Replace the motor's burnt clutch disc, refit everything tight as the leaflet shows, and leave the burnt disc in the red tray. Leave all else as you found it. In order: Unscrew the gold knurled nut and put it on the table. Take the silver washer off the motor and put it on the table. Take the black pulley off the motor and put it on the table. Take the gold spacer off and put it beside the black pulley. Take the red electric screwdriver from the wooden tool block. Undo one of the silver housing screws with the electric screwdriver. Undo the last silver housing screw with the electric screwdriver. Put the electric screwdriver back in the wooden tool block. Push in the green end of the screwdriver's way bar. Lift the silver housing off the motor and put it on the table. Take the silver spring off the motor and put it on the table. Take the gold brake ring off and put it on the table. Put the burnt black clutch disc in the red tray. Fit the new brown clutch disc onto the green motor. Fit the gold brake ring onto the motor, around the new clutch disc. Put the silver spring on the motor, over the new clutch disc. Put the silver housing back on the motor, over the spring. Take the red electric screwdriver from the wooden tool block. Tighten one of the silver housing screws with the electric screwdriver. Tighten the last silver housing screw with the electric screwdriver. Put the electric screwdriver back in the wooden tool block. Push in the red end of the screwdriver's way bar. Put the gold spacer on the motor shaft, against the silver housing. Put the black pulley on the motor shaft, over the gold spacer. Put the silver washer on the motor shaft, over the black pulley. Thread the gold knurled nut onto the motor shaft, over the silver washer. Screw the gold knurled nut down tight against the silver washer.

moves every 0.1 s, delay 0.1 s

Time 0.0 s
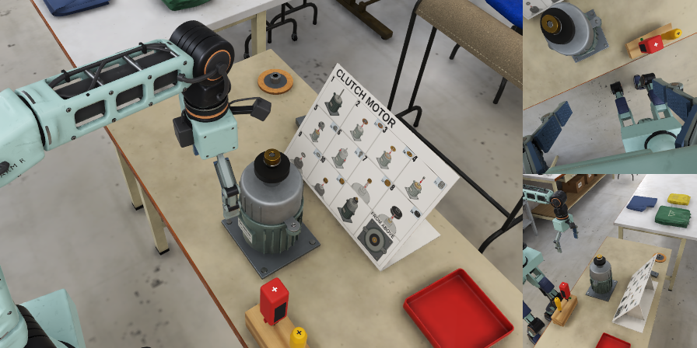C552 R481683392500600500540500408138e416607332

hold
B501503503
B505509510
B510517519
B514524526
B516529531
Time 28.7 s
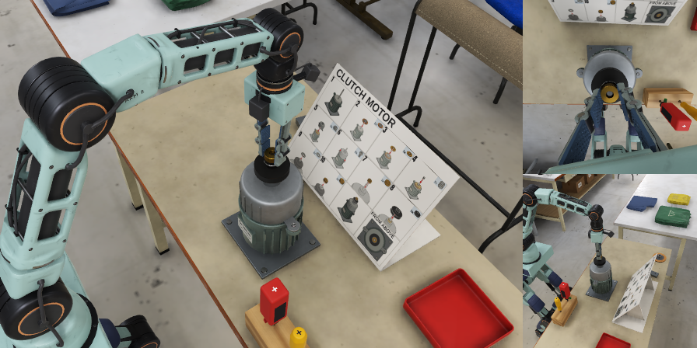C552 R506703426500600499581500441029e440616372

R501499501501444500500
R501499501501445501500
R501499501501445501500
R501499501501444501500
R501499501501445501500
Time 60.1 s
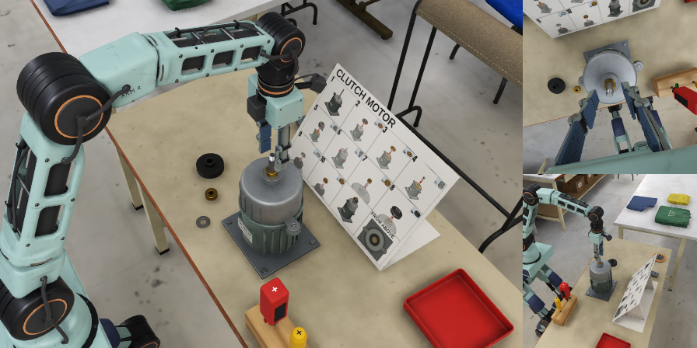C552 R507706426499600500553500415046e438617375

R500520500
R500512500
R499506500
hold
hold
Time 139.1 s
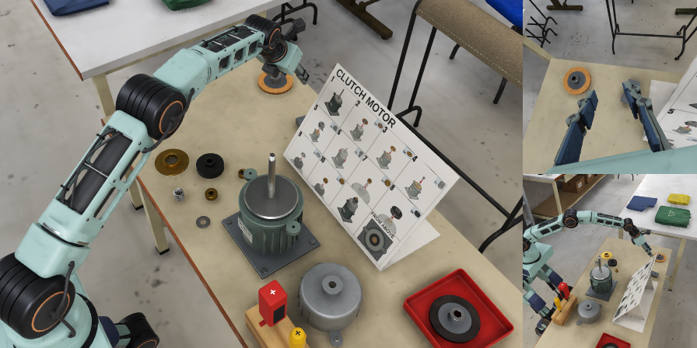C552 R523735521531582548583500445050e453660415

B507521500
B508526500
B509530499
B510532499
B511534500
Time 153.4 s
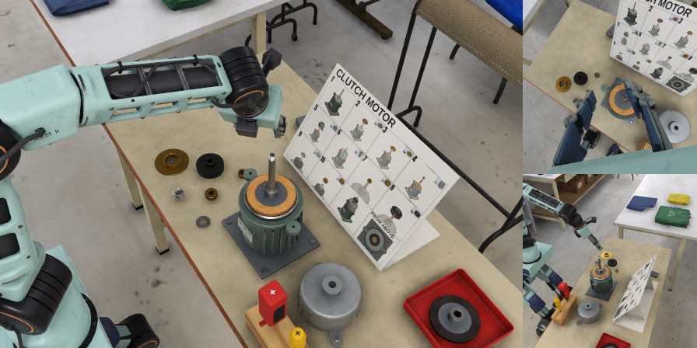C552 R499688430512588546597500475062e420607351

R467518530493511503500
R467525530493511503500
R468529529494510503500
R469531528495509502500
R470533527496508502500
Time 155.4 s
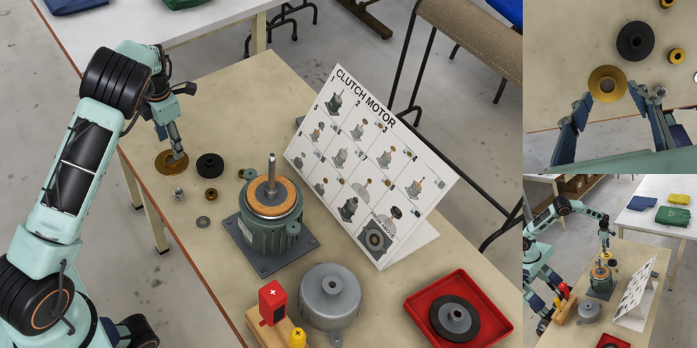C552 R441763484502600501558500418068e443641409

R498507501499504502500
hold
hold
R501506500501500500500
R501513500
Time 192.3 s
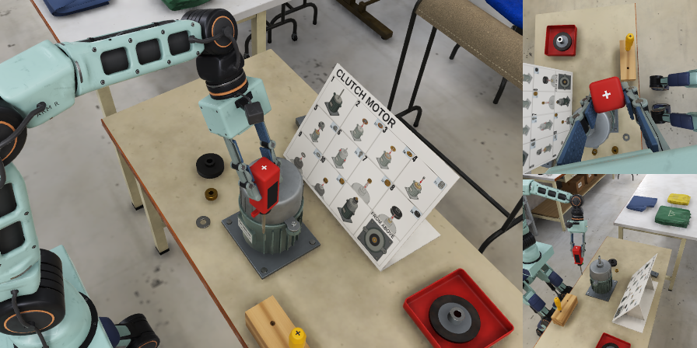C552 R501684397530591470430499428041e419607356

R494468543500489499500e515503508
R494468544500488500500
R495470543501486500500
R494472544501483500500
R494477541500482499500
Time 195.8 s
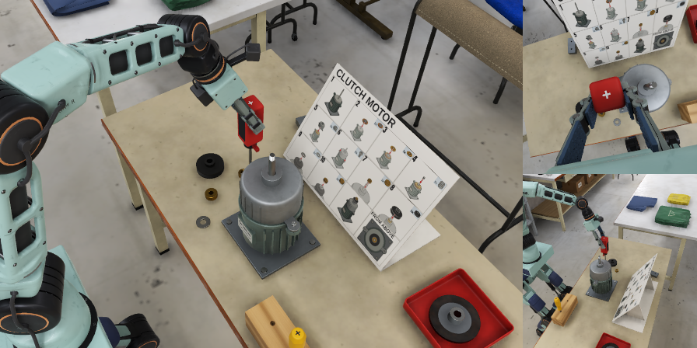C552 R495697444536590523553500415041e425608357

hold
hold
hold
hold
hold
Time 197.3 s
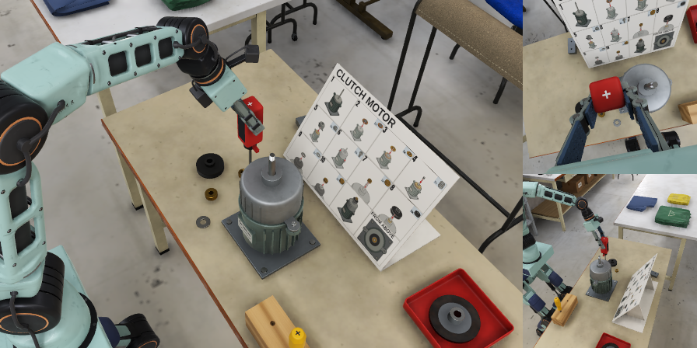C552 R494697444537590523553500415041e425608357

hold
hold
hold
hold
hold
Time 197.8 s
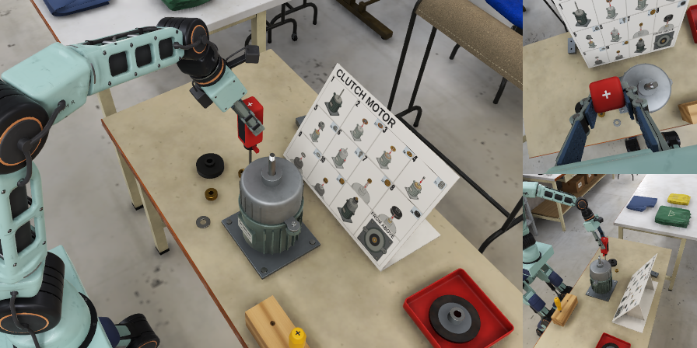C552 R494698444537590523553500415041e425608357

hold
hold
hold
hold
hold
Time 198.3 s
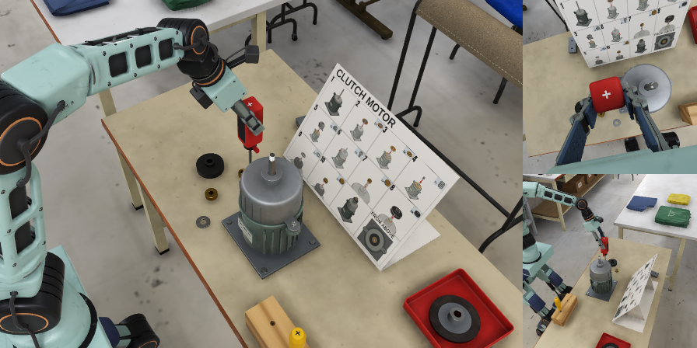C552 R494698444536590524555500416041e424608357

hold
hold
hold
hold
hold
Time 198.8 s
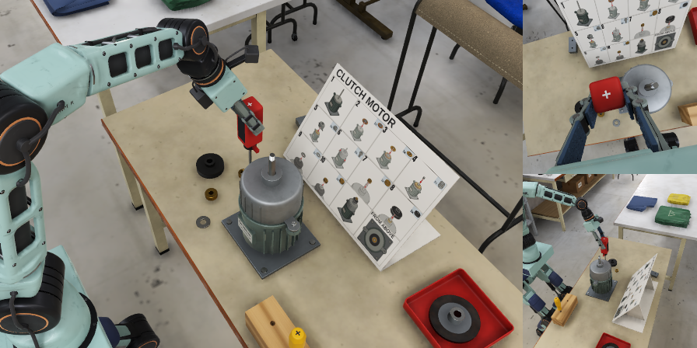C552 R494698444536590524555500417041e424608357

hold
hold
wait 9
R501505499500501501500
R501503499500500501500
R500501499500499500500
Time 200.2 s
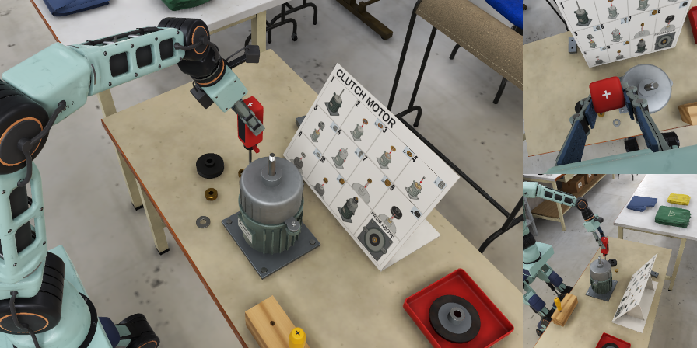C552 R495698444536590524555500416041e425608357

R500499500500498500500
R500494500
R500488500500499500500
R500479499
R502473500
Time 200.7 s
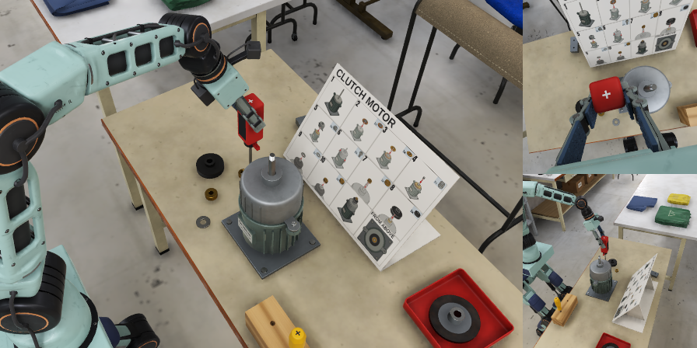C552 R495695444535590525557500418041e423608356

R509466500
R517463498500501500500
R528466492
R537472485500501500500
R540481476
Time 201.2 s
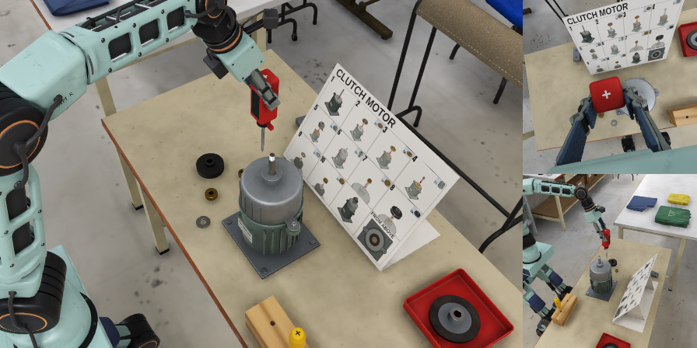C552 R504677442535590524556500417041e424608356

R538489468501501499500
R530497459
R521504455500501499500
R511513453499502499500
R502521455
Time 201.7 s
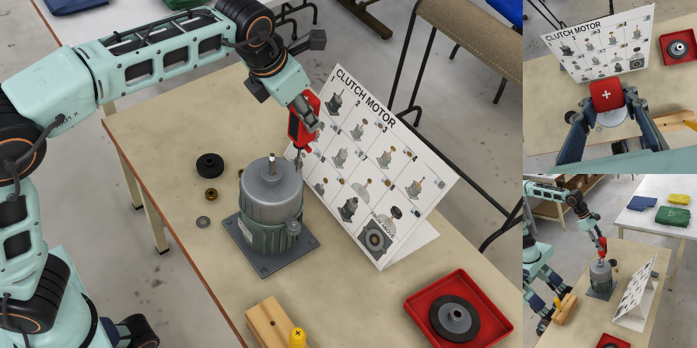C552 R520675421536590524555501416041e425608352

R496527464
R494531475499501501500
R495526487
R497517495
R498507498
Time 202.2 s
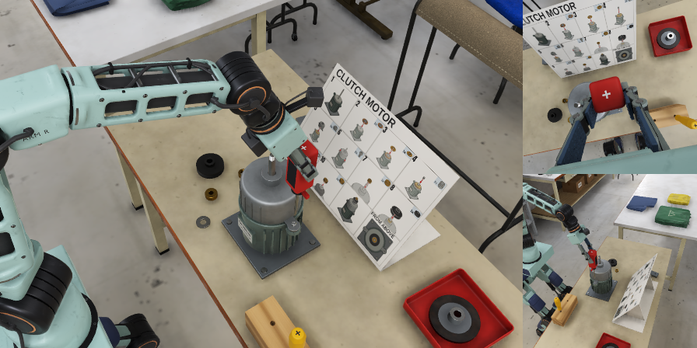C552 R518689407536590523554500416041e417607351

hold
hold
hold
R500504501
R500509502
R500511501501500499500
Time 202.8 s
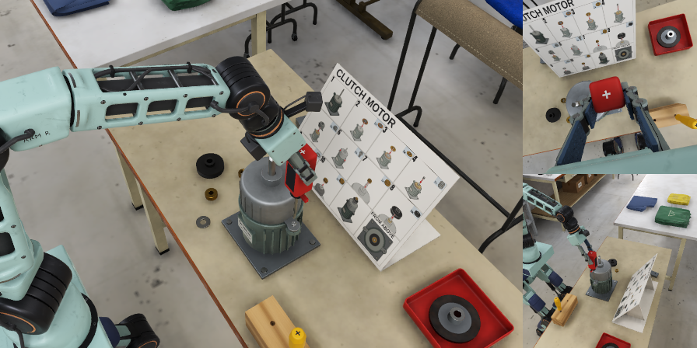C552 R518691406536591523553500415041e417607351

R500509500
R500506500
R499505500
R499505500
R500505500
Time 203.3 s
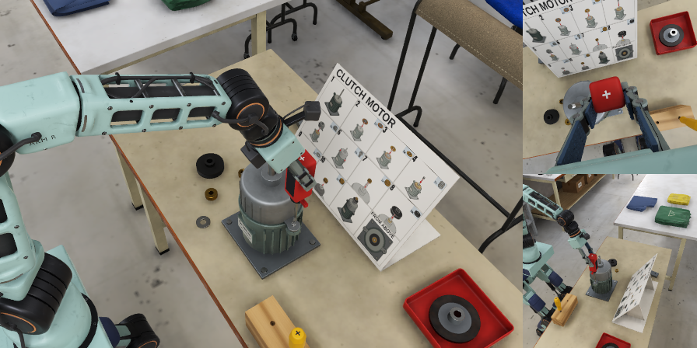C552 R518696407536590523553500415041e418607351

R500507500
R500510500
R500511500
hold
hold
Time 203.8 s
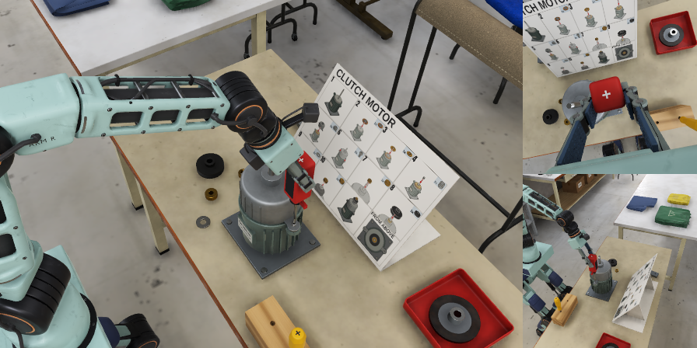C552 R518697407537590523554500416041e419607351

hold
hold
hold
hold
hold
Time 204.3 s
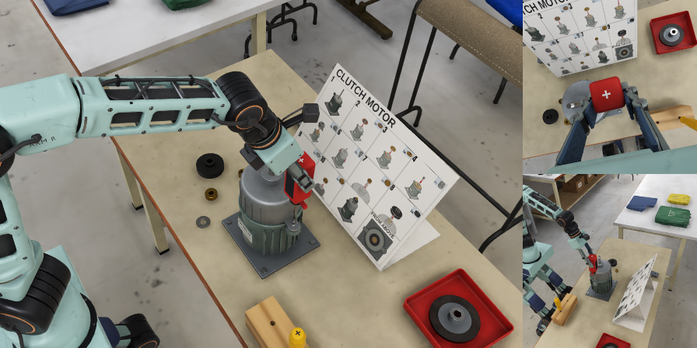C552 R518697407537590523554500416041e419607351

hold
hold
hold
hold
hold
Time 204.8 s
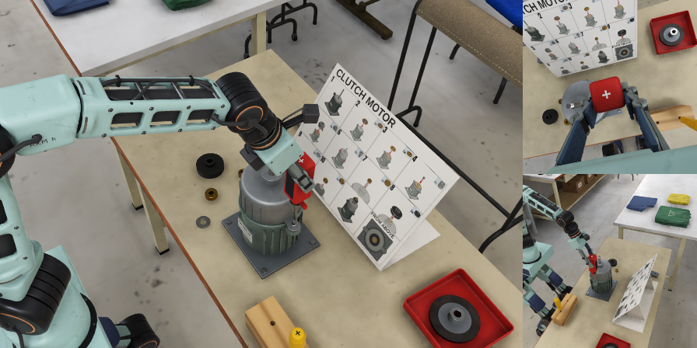C552 R518697407537590523554500416041e419607351

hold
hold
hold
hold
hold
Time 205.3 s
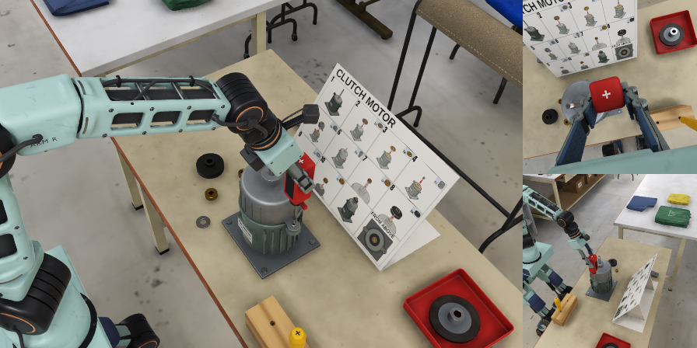C552 R518698407537590523554500416041e419607351

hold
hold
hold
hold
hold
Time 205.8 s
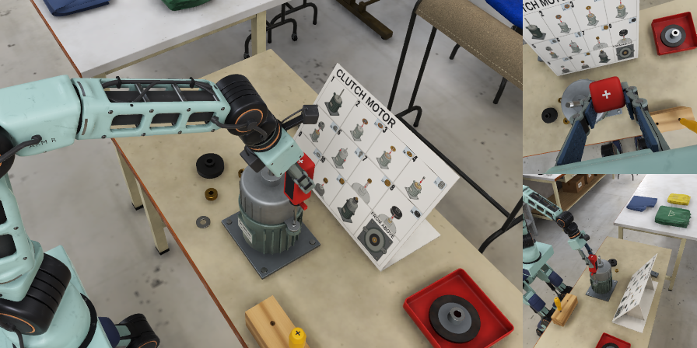C552 R518698407536590524555500417041e419607351

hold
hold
R501507500
hold
hold
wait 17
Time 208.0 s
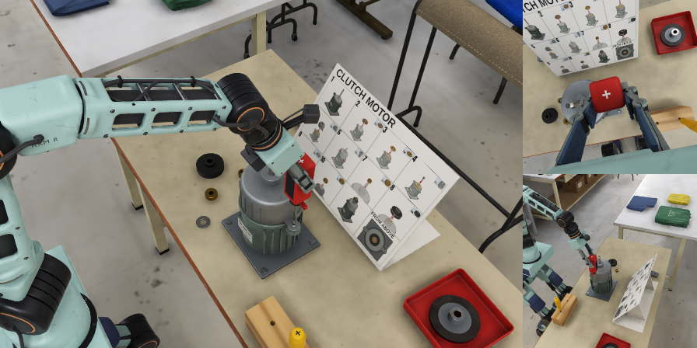C552 R518698407536590524555500416041e419607351

hold
Re500500504
hold
hold
Re500501504
hold
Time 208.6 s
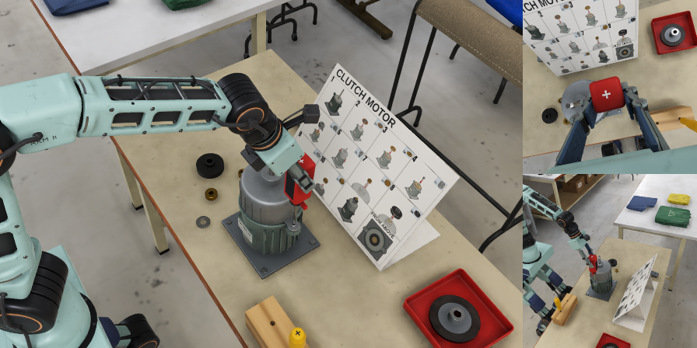C552 R518698407536590524555500416041e419607351

hold
hold
Re500500505
hold
hold
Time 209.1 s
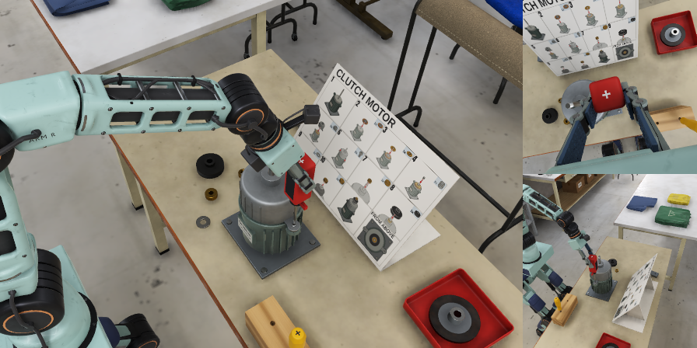C552 R518698407536590524555500416041e418607353

R500505500
R501503500501500500500
R501501500501499500500
R501498500500498500500
R500493501500498500500
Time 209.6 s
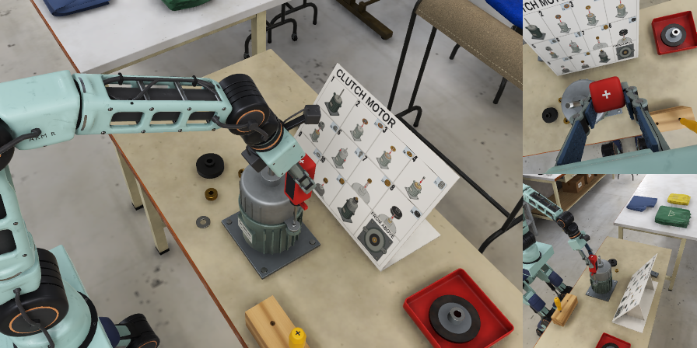C552 R518698407536590524556500417041e418607353

R500486500
R499481499
R500481499500502500500
R500484499500508500500
R499489497500512500500
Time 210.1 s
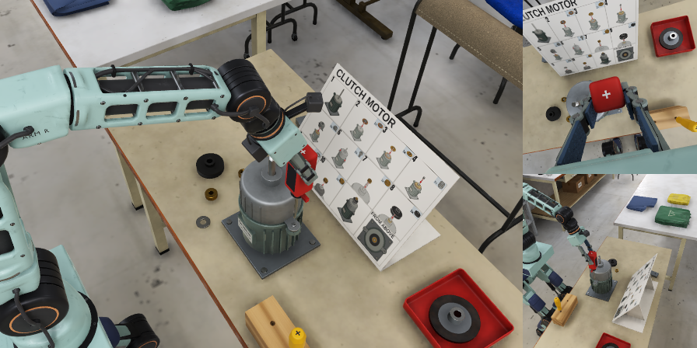C552 R518690407536590524554500416041e416607352

R498493493500516499500
R497495488500518500500
R496498485500519500500
R496501482500519500500
R494504480500519500500
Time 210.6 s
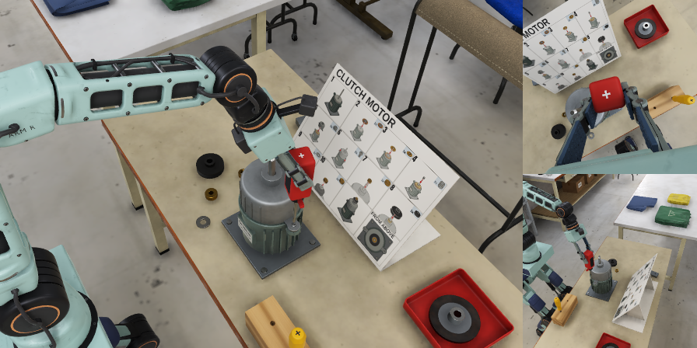C552 R517688401542590511525500403041e413606351

R493507477500519500500
R493509475500519500500
R493511473500519500500e498500494
R493513472500519501500e500500493
R492515473500520501500
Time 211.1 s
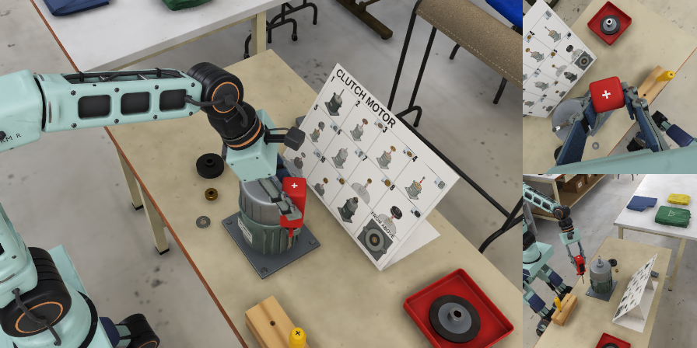C552 R513694386543590494485500401041e410606348

R493516472500520500500
R493516472500519500500
R492516474500519500500
R492516476500519500500
R493516478500519500500
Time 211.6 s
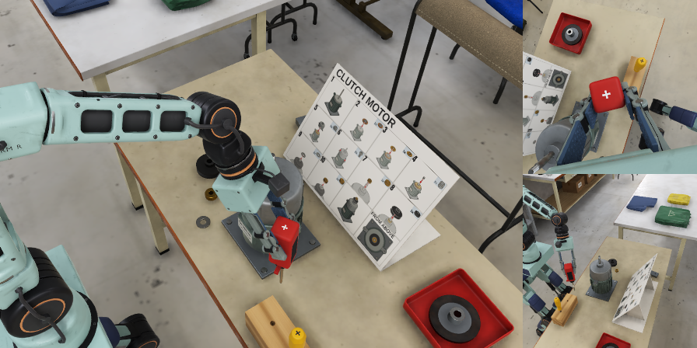C552 R509702373538590481454501411041e410606348

R494516479499519501500
R495515482499519501500
R496514485500519500500
R497511489500518500500
R497509493500516500500
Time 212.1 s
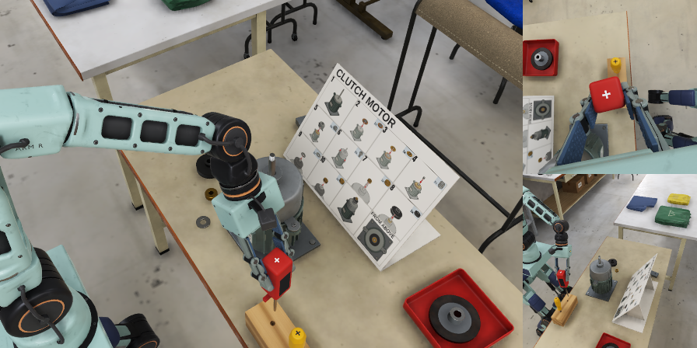C552 R506711363529590468425500434041e415606352

R498506497500512500500
R499503499500507500500
R500501500500504500500
hold
hold
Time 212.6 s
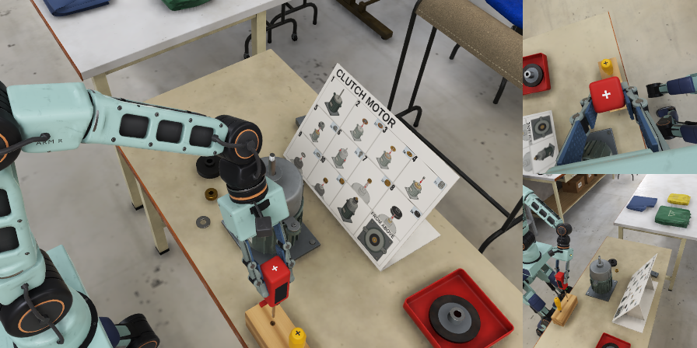C552 R506713362523590464415500447041e419607355

hold
R499505500
R498511500499500500500
R499514500
R500513501
R499512500
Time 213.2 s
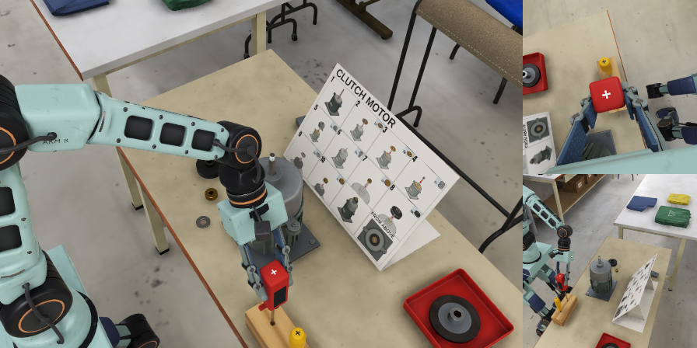C552 R505718362523590463415500447041e421608357

R499513500
R500518500
R500523500
R500525500
R499523500
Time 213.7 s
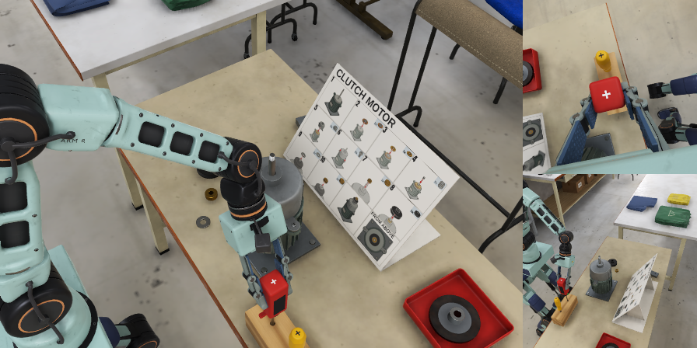C552 R505727362523590463415500447041e426609360

R499516500
R499510500
R499504500
hold
hold
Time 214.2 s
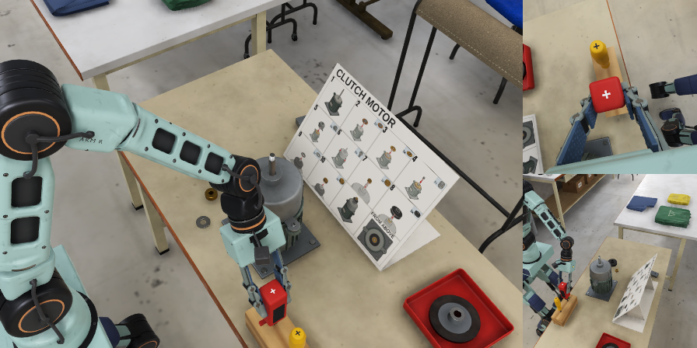C552 R505735362523590463415500447041e430611364

R500501500500500500520
hold
hold
hold
hold
hold
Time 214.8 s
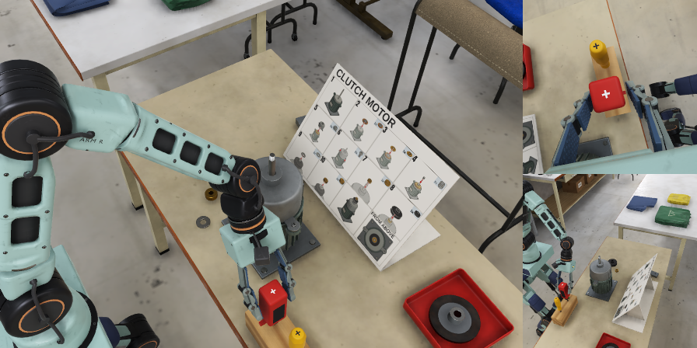C552 R505736362523590463415500447062e431611364

R500504500
R499511501
R498518501500500501515
R497523501501500501500
R498525501
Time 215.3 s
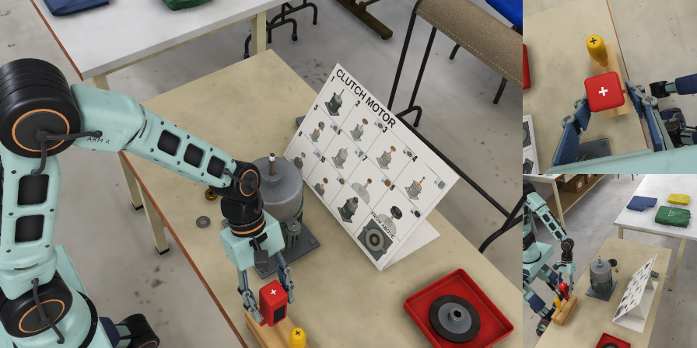C552 R505740362522590463415499447063e433612366

R499524501
R501520502
R504513503
R506507504
R507502504
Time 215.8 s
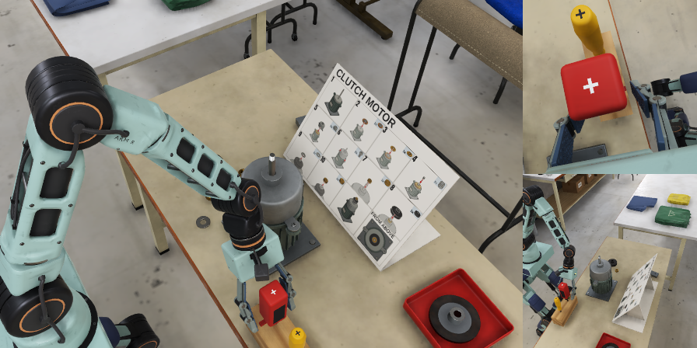C552 R505752363522591464415500447077e440616373

R507500504
R506500504
R505500503
R503500502
hold
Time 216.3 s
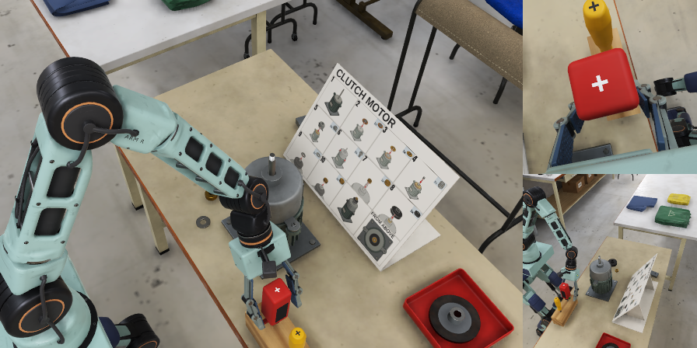C552 R508752365522591464415500447077e443618374

hold
R496496498
R492491495
R492480495
R495469497
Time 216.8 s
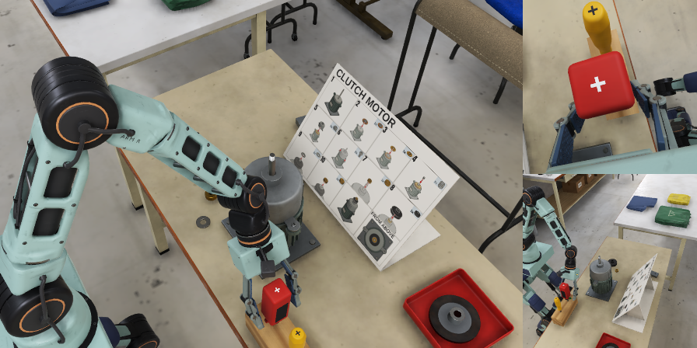C552 R507750364522591464415500447077e441616373

R498457499
R500451499
R501451500
R500456500
R500468500499499501500
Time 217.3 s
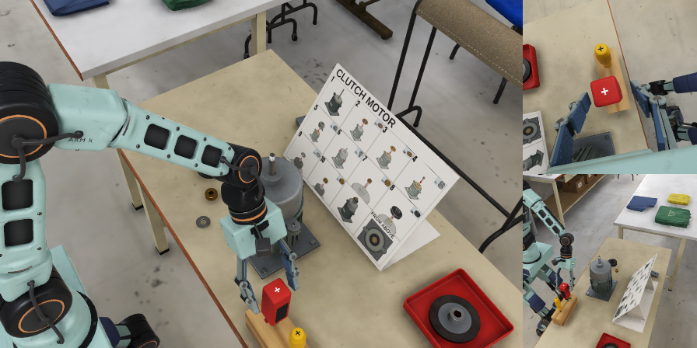C552 R506725363523591465415500447077e424608359

R500481500500498501500
R501487504501494501500
R500487510503489502470
R497481521504486503500
R495475532504484504500
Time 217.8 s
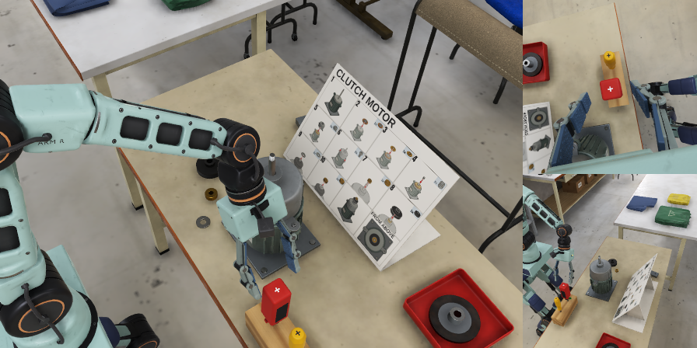C552 R505715365524592469421500439076e419607355

R493473541503483504500
R493473545503484504500
R493475548503486504500
R492477549503487504500
R492480549502488504500
